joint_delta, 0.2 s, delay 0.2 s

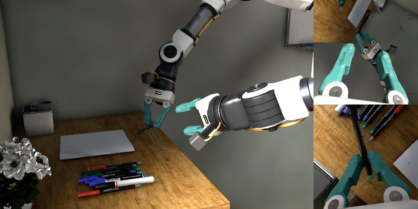R joints 34 66 31 80 0 24 -83, 604 -226 107, 39 33 -86, 82 -55 16, 7. L joints 40 95 68 87 2 17 -3, 580 -34 170, 38 -86 -33, 29 -23 93, 34. Torso joints 691. Camera 835 619 389, -27 -93 -26, -96 28 -2

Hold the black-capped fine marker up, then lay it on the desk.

R406508395459552463686493 L540484497555501492500500
